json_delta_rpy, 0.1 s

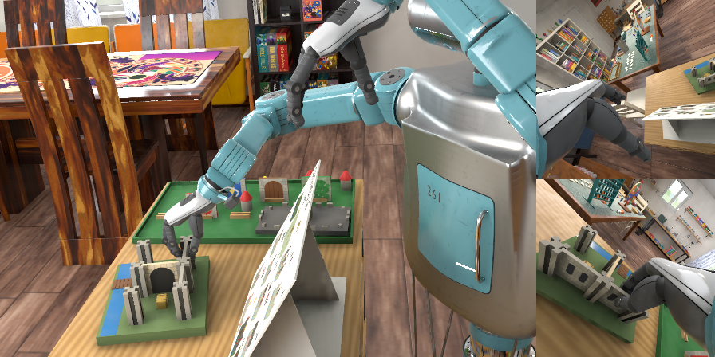R 545 -326 79, 7 1 -100, 89 -45 6, 4, tips 15 37 125, 22 55 126, 5 57 125. L 433 99 474, 0 0 -100, -100 0 0, 96, tips 15 12 123, 21 -106 124, 4 -106 125. Base. Camera 859 812 734, -38 -84 -40, -89 44 -8

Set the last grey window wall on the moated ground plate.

{"right": {"position": {"x": 0.1, "y": 0.0, "z": 8.1}, "grip": 0.07, "thumb": {"thumb_x": -0.1, "thumb_y": -1.9, "thumb_z": 0.2}, "index": {"index_x": 0.3, "index_y": 1.9, "index_z": 0.2}, "middle": {"middle_x": 0.0, "middle_y": 1.8, "middle_z": 0.0}}}
